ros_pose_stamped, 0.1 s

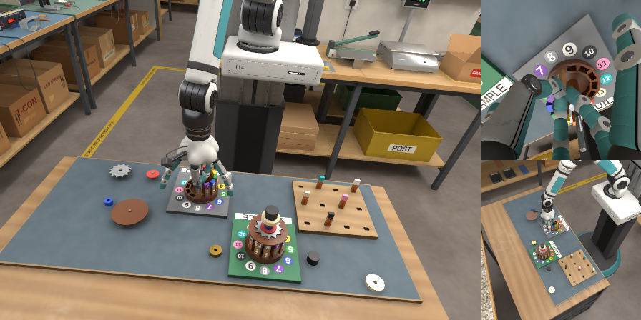R 506 -124 99, 0 0 -100, -100 1 0, 6, tips 0 -11 146, 90 -29 145, 6 9 147, -7 9 146, -89 -29 145. Base. Camera 1102 -19 639, -80 0 -60, -6 99 8
pose: {position: {x: 0.5058, y: -0.1239, z: 0.0993}, orientation: {x: -0.705, y: 0.709, z: 0.001, w: 0.001}}
gripper: {position: 0.0060}
thumb: {thumb_x: 0.0000, thumb_y: -0.0109, thumb_z: 0.1464}
index: {index_x: 0.0895, index_y: -0.0290, index_z: 0.1454}
middle: {middle_x: 0.0064, middle_y: 0.0087, middle_z: 0.1468}
ring: {ring_x: -0.0068, ring_y: 0.0091, ring_z: 0.1463}
little: {little_x: -0.0893, little_y: -0.0290, little_z: 0.1447}
base: {forward: 0.0000, left: 0.0000, turn_left: 0.000}

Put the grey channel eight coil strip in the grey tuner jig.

pose: {position: {x: 0.5048, y: -0.1235, z: 0.0944}, orientation: {x: -0.705, y: 0.709, z: 0.001, w: 0.001}}
gripper: {position: 0.0000}
thumb: {thumb_x: 0.0000, thumb_y: 0.0020, thumb_z: 0.1390}
index: {index_x: 0.0894, index_y: -0.0290, index_z: 0.1455}
middle: {middle_x: -0.0001, middle_y: -0.0016, middle_z: 0.1399}
ring: {ring_x: -0.0003, ring_y: 0.0004, ring_z: 0.1404}
little: {little_x: -0.0897, little_y: -0.0291, little_z: 0.1447}
base: {forward: 0.0000, left: 0.0001, turn_left: 0.000}
